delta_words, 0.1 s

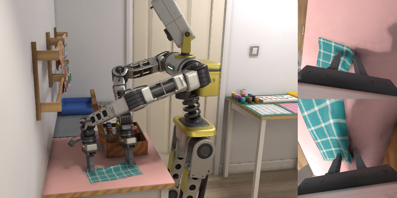R -82 697 1454, 11 97 -24, -40 26 88, 37. L -256 697 1376, 9 98 -19, -41 21 89, 37. Base. Camera 716, 0 25 97, 100 -2 0

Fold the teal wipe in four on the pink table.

R up 7 away 1 ccw 1 open 3 L up 8 near 1 open 3 B500500500
